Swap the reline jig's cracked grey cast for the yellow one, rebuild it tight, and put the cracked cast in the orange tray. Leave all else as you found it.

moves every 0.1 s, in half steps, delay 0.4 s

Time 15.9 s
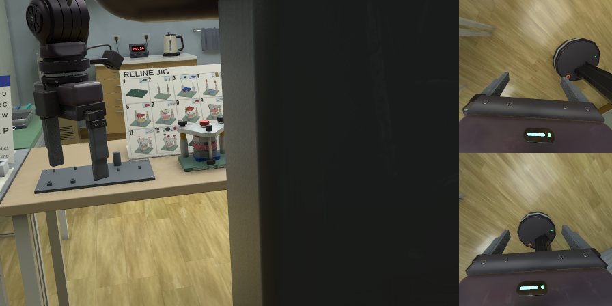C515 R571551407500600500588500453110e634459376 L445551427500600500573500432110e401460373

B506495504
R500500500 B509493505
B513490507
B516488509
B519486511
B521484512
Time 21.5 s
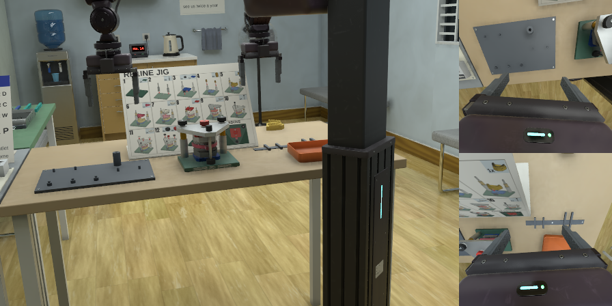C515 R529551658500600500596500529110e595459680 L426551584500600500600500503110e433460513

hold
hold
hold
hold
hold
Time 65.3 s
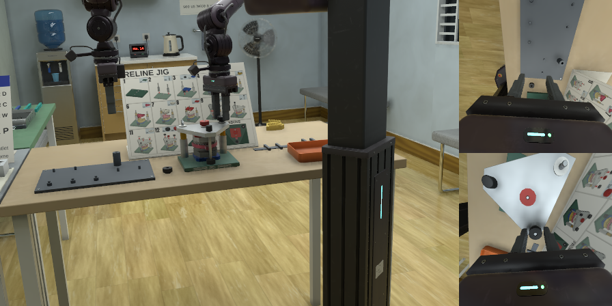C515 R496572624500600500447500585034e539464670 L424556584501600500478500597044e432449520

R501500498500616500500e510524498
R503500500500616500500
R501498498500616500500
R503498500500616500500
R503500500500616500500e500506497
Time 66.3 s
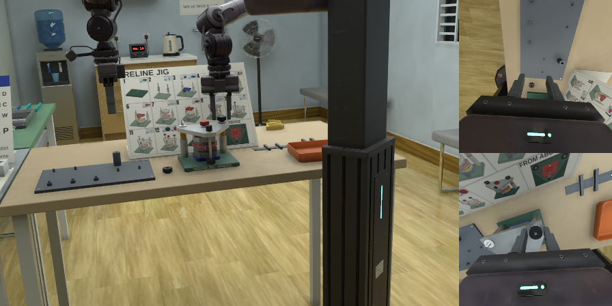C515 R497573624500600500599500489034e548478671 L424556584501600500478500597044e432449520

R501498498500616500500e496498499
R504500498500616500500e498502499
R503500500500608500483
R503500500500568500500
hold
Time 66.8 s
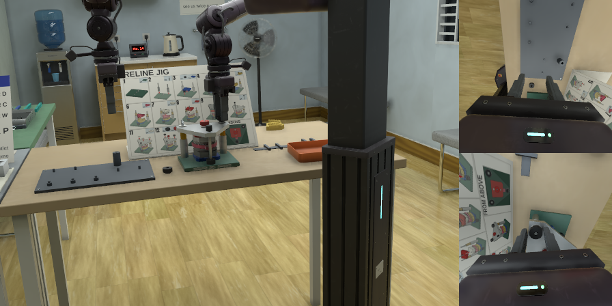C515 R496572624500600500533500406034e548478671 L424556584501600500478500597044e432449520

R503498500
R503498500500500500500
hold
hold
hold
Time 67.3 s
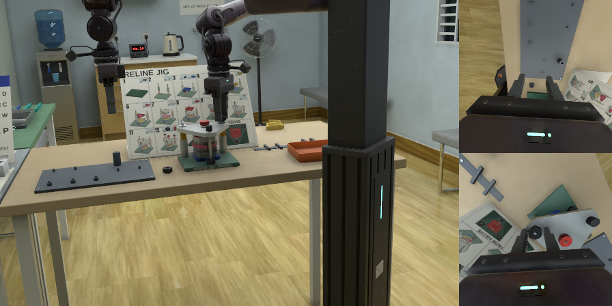C515 R496573624500600500460500408034e549481670 L424556584501600500478500597044e432449520

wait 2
R501498498499450502500e490484502
R501498498500400500500
R501498498500386500500
R503498500500384500500e485472503
R503498500500384500500
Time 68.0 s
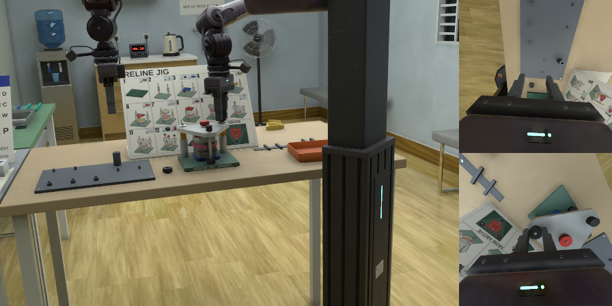C515 R497573624500600500460500408026e549480670 L424556584501600500478500597044e432449520

R503498500500384500500
R503498500500384500500e480468499
R503498500500384500500
R503498500500384500500
R502498501500384500500e478466495
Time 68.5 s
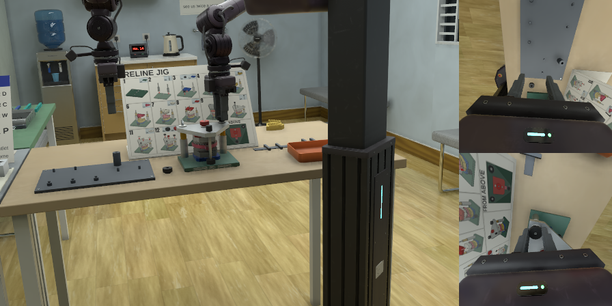C515 R497572624500600500559500419026e545473671 L424556584501600500478500597044e432449520

R502498501502382501500
R500498500502382501500
R500498500500384500500
R500498500500384500500e476466488
R501498498499384502500e486482491
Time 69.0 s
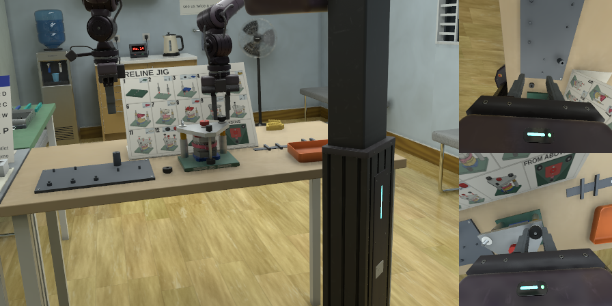C515 R497572624500600499598500518026e540465671 L424556584501600500478500597044e432449520

R501498498499384502500e500498500
R501498498499384502500e497496497
R501498498499384502500e500498500
R501498498499384502500e505502504
R501498498500384500500e500502500
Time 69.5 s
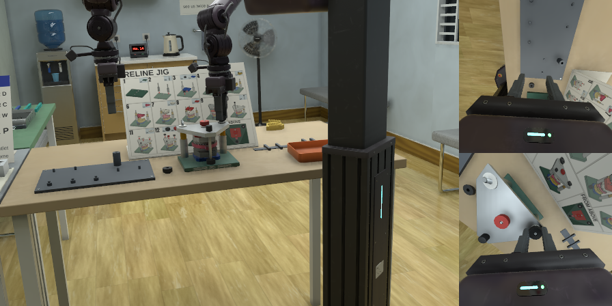C515 R497572624500600500526500597025e535457668 L424556584501600500478500597044e432449520

R501498498500384500500e500502500
R501498498499392502510
R501498498500432500509
R501498498500476500500
hold
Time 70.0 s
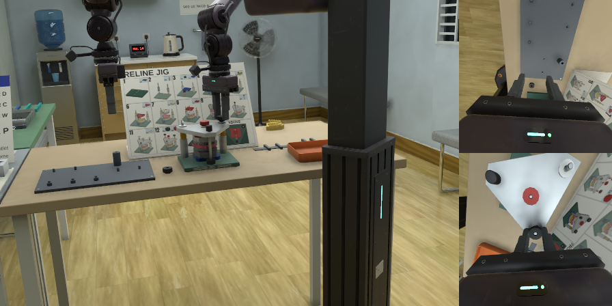C515 R497572624500600500425500566025e534457668 L424556584501600500478500597044e432449520

R504500501500510500500
R504500501500552500500
R504500501500594500500
R503500500500612500500
R503500500500616500500
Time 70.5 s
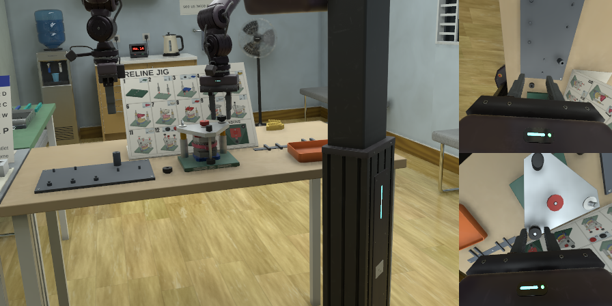C515 R496572624500600500402500518035e533455667 L424556584501600500478500597044e432449520

R503498500500616500500
R503498500500616500500
R503500500500616500500
R503500500500616500500
R503500500500616500500
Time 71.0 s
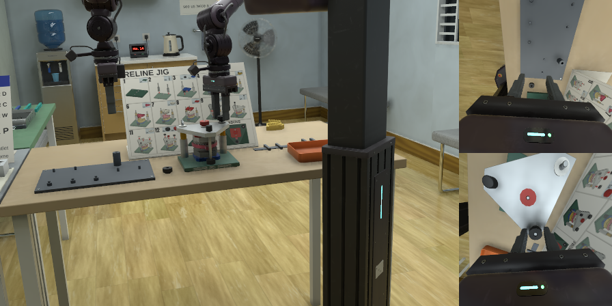C515 R496572624500600500447500585034e538462670 L424556584501600500478500597044e432449520

R503500500500616500500e511524499
R503498500500616500500
R503498500501616498500
R501500498501616498500
R501500498500618500500e508518496
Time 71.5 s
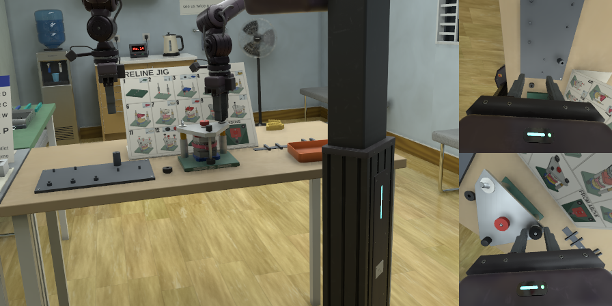C515 R496572624500600499553501585034e544472671 L424556584501600500478500597044e432449520

R503498500500618500500e503504500
R503498500500616500500e498500499
R503500500500616500500e496496499
R503500500500616500500e497498500
R501498498500616500500e497498500
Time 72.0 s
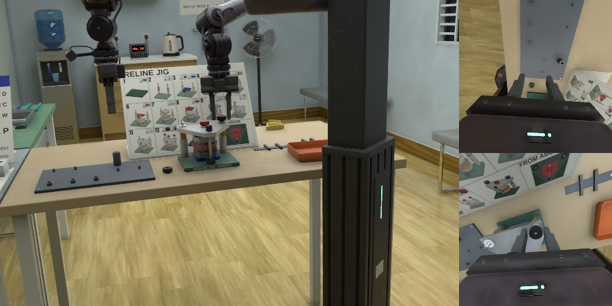C515 R496572624500600500599500488034e548478671 L424556584501600500478500597044e432449520

R501498498500616500500e498502499
R503498500500616500500e497498500
R503500500500608500483
R503498500500566500500
R503498500500522500500
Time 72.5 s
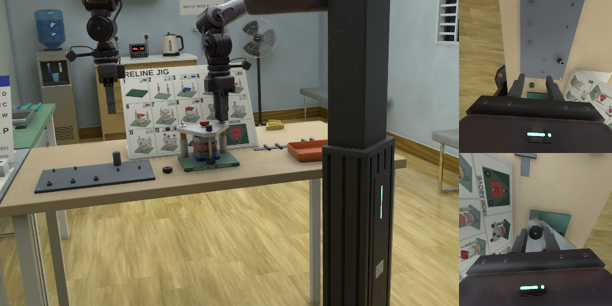C515 R496572624500600500532500405034e548478671 L424556584501600500478500597044e432449520

hold
R503500500
hold
hold
hold
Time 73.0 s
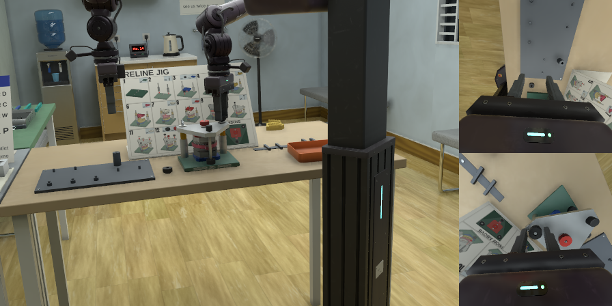C515 R496572624500600500460500408034e548480671 L424556584501600500478500597044e432449520

R503500500500454500500e490482502
R503500500500406500500
R503500500500390500500
R503500500500390500500
R503500500500390500500e482472500
R503500500500390500500
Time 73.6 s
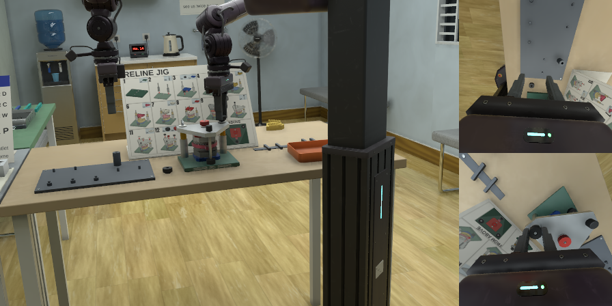C515 R496572624500600500474500404026e548478671 L424556584501600500478500597044e432449520

R503500500500390500500
R503500500500390500500
R503500500500390500500e480470496
R502500501500390500500
R502500501500390500500
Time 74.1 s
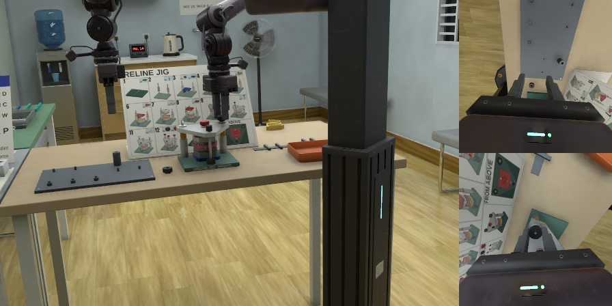C515 R496572624500600500571500430026e543471671 L424556584501600500478500597044e432449520

R502500501500390500500e480468493
R502500501502390501500
R500500500502390501500
R500500500500390500500e488486492
R500500500499390502500e494494495
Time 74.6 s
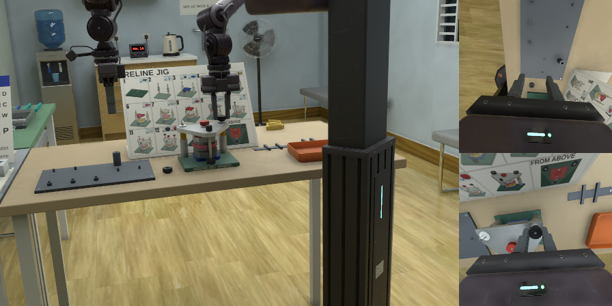C515 R497572624500600500596500528026e539463670 L424556584501600500478500597044e432449520

R500500500499390502500e500500500
R500500500500388500500e498504499
R500500500499390502500e498498499
R500500500499390502500e502500501
R501500498500390503500e503508500
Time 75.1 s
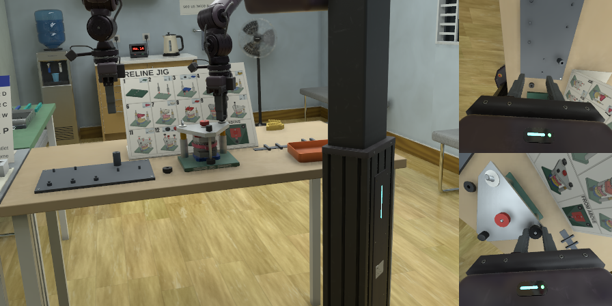C515 R497572624500600500523500597026e535457668 L424556584501600500478500597044e432449520

R501500498499390502500e500500500
R501500498500390500500e498504499
R501498498500390500500
R501498498500390500500
R501498498500398500500
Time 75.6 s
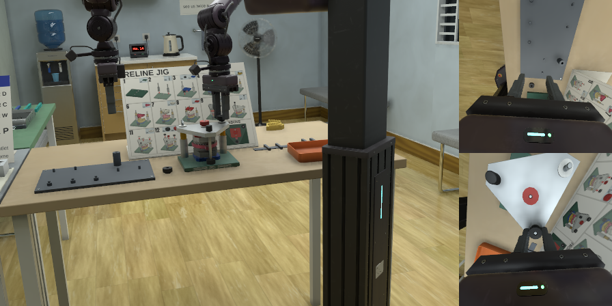C515 R497572624500600500426500567026e535457669 L424556584501600500478500597044e432449520

R501494498500438500500
R501492498499478502500
R503492500
R503496500
hold
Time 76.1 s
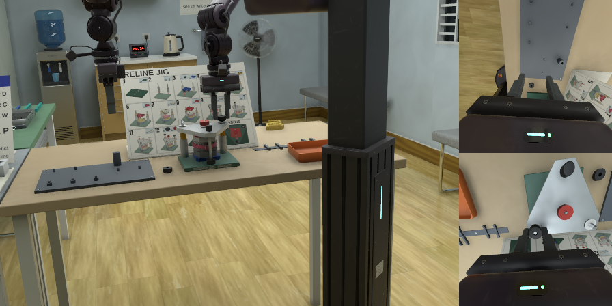C515 R496572624500600500405500470026e532453667 L424556584501600500478500597044e432449520

hold
R503480500
R505462497500504500500
R512466489500514500500
R524480481501528498500
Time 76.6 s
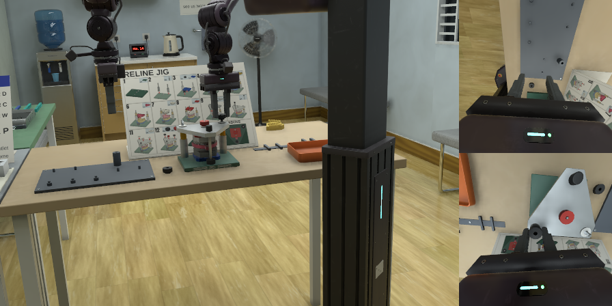C515 R496571624500600499408499461026e532451667 L424556584501600500478500597044e432449520

R533494470500544500500
R542504462500556500500
R546510458500560500500
R546512458500562500500
R545516459500564500500
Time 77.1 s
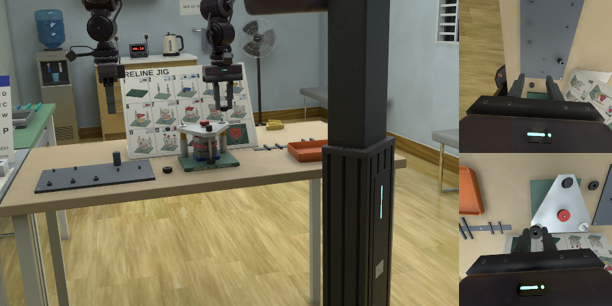C515 R500564621500600500403500476026e534448668 L424556584501600500478500597044e432449520

R541522461500564500500
R537534466500564500500
R533546470500564500500
R525562479500560500500
R515578489500558500500
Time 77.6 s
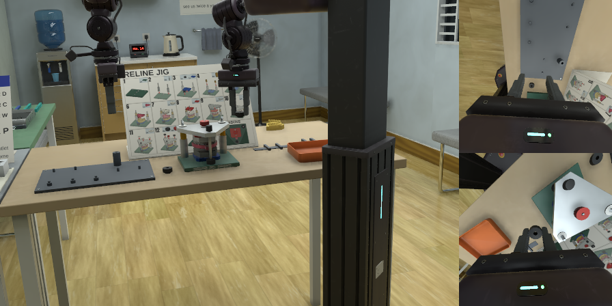C515 R511568610500600500406500535026e535458668 L424556584501600500478500597044e432449520

R507588495499556502500
R504588498500550503500
R503572500502534501500
R503552500500516500500
R502530501499506502500
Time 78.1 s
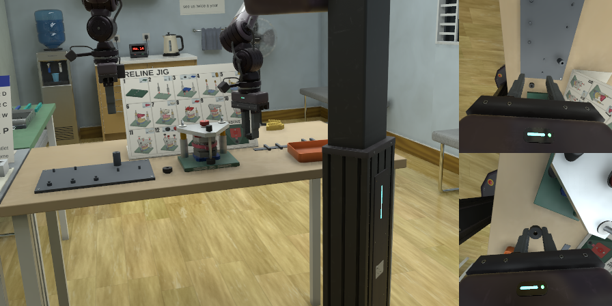C515 R518585604501600500442501581026e536475665 L424556584501600500478500597044e432449520

R500514500
R501504498
R501502498
hold
hold
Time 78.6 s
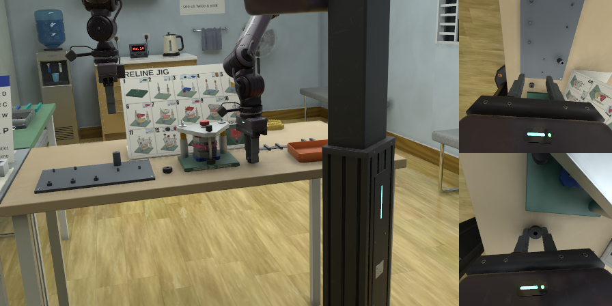C515 R518601604500600500461500592026e539487662 L424556584501600500478500597044e432449520

R503500500
hold
hold
hold
hold
hold
hold
hold
R503500500500500500518
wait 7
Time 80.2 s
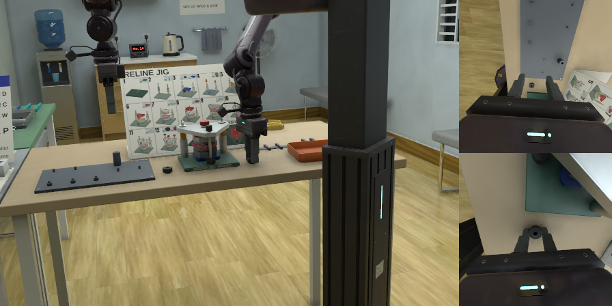C515 R518601604500600500461500592026e539487662 L424556584501600500478500597044e432449520

R500472500
R500446500 L506498502500500503520
R503424505500506500500 L525500511
R507410514500514500540 L549504520500500500500
R512414536500532500500 L571506531
R516426558501552498500 L586508538
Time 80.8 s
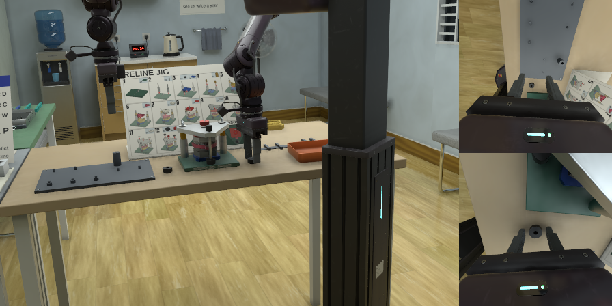C515 R518599604500600500461500592044e539486662 L424556584501600500478500597044e432449520

R519442576501570498500 L593510542
R522454589500582500500 L596510542e508514562
R522458595498588499500 L594510543e513514568
R522458597498590499500 L594510543e517520570
R521460596500590500500 L594510540e520520566
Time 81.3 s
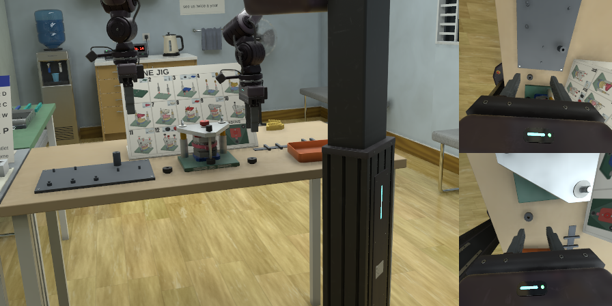C515 R519577611499600500484500599051e547474672 L438558590500600500478500597064e432451526

R521460593501590498500 L593510539e527520573
R520460588501584498500 L588510538
R515464581501576498500 L581508534
R512474560500558500500 L565506526
R509482539500538500500 L543504518
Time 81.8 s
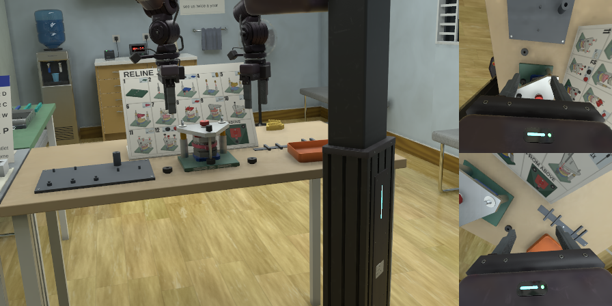C515 R524564638499600499563501577084e576464681 L464561603500600500478500597064e436456544

R504490517501518498500 L520502507
hold
R498498496
R500498497500500500500
hold
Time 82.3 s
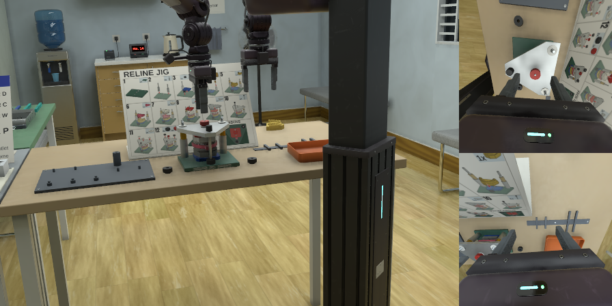C515 R529556657499600499597501525084e593459681 L484563612500600500477500597064e444461559

hold
hold
R500500494
L498500496
hold
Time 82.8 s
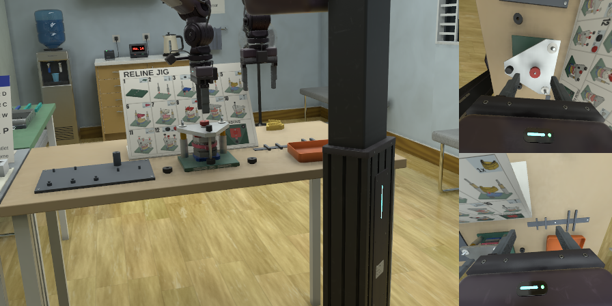C515 R528556658500600499597500523084e593459681 L484563612500600500478500597064e444461559

hold
L501498496
hold
L500498497
hold
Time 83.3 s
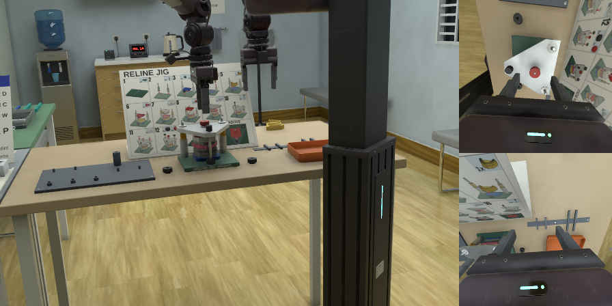C515 R528556658500600499597500523084e592459681 L484563612500600500478500597064e444461559

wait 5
L501510496500484500476
L501522496500470500500
L501528496500466500500
L501532498500470500500
L501530498500482500500
L501524496
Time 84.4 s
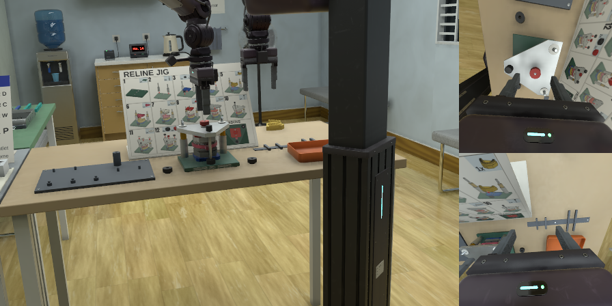C515 R528556658500600499597500523084e592459681 L484565612500600500470500595064e444462559

L500512497
hold
hold
L501498496502500501460
hold
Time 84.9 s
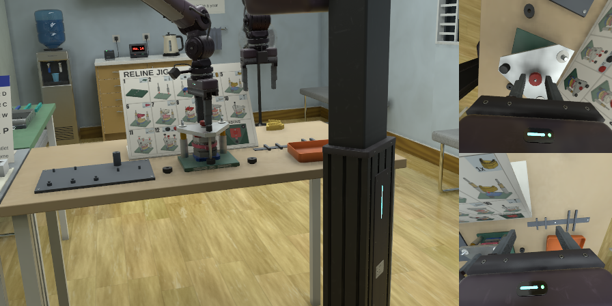C515 R528556658500600499597500523084e592459681 L484573612500600500453501588040e445469559

L500500497
hold
hold
hold
hold
hold
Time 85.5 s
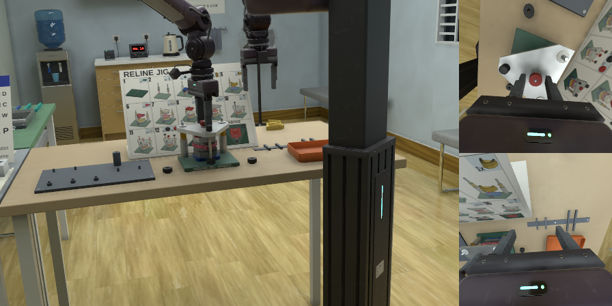C515 R528556658500600499597500523084e592459681 L484573612500600500453500588040e445469559

L500480497
L500464497e494476500
L501452498
L501446496
R501498496 L497444495
L488448492
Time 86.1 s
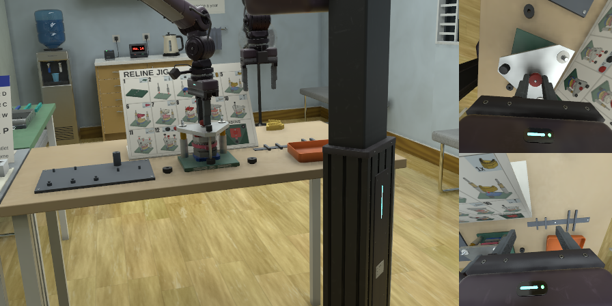C515 R528556658500600499597500523084e592459681 L484572612500600500453500588026e445469559

L469464487
R497498495e487494502 L451480480
R483500480 L432490472
R465504460 L416494466e474480444
R448508440 L407496461
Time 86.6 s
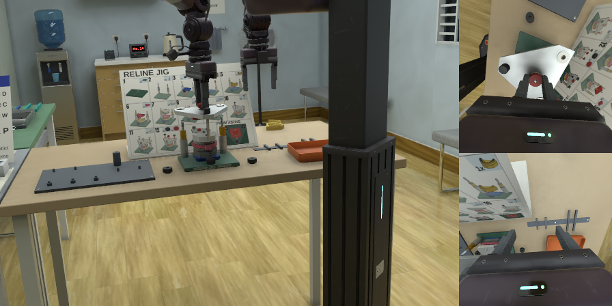C515 R528556658500600499597500523084e592459681 L483559611500600500453500588026e442461557

R436508430 L404494461
R431510426 L404494461
R431510423 L404492461
R431510423e390516475 L406492462
R433510425e389502467 L406492462
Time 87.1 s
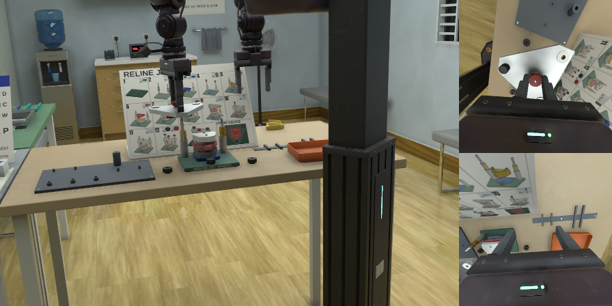C515 R521557650500600499597500523084e581460682 L463557604500600500453500588026e436456542

R433510425e393496459 L409494462
R433510428 L416492466
R442512435 L435492474
R451516446 L457494482
R465532460 L481494492e500492506
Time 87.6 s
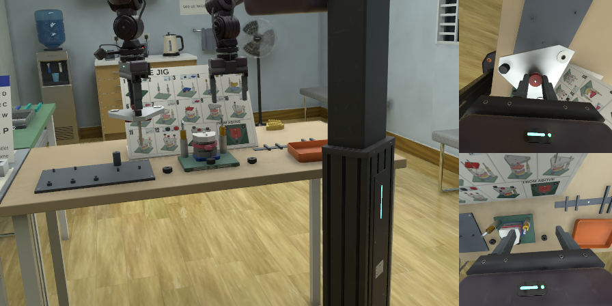C515 R501561629500600500597500523084e551464676 L436556593500600500453500588026e432453527

R477546475
R491548489
R500542497
R502522501
R504506501
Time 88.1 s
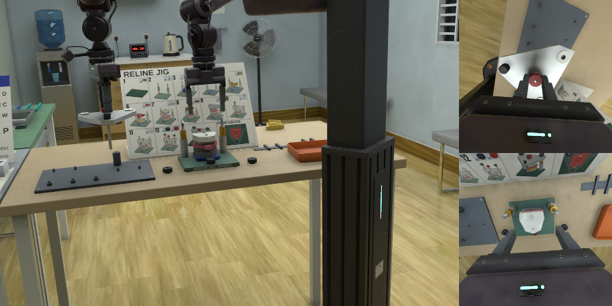C515 R485566613500600500597500523084e531469664 L420556587500600500453500588026e432452522

hold
hold
hold
hold
R503498503 L506494502
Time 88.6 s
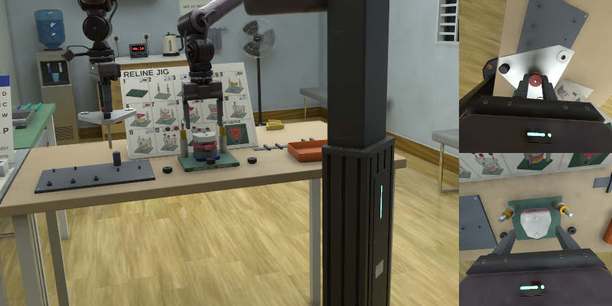C515 R484575611500600499597500523084e529474660 L420556587500600500453500588026e432452522

hold
R503498503
R504498501
hold
hold
L504494501
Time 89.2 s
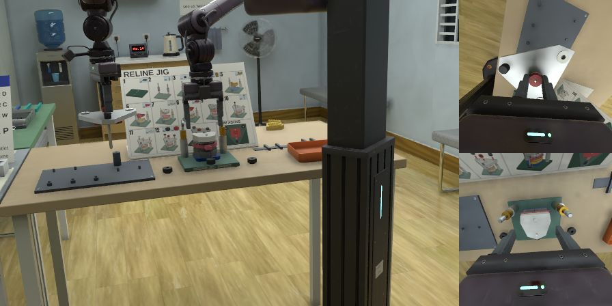C515 R484575612500600499597500523084e530474661 L420556587500600500453500588026e432452522

R503498500
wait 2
R504516501
R503536503502500501500
R504544501
R504544501
R503540500500500500500
R503532500
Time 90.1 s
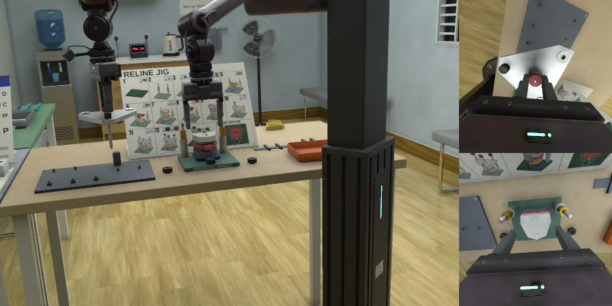C515 R484576612500600500597500523084e530474660 L420556588500600500453500588026e432452522

R503516500
hold
hold
R504498501500500500477
hold
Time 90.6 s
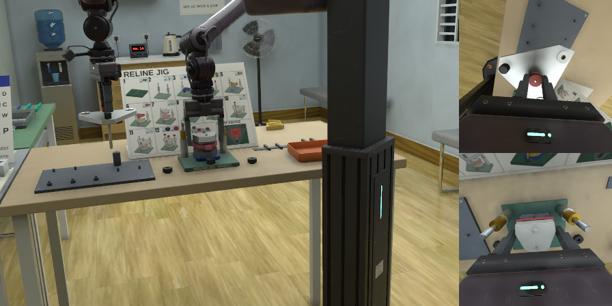C515 R484588612500600500597500523084e529481657 L420556588500600500453500588026e432452522

hold
hold
hold
hold
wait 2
R504484498e494488500
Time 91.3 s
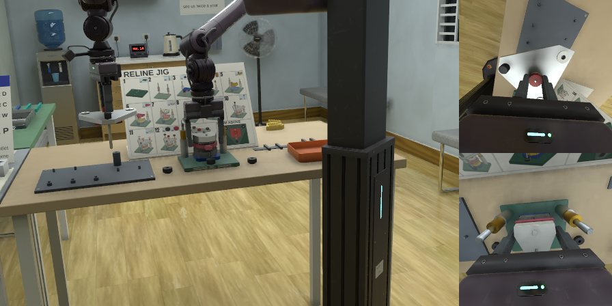C515 R484589612500600500597500523076e529481657 L420556588500600500453500588026e432452522

R508472494
R516476484
R527488478 L504494498
R541494485
R554498498
R575502511
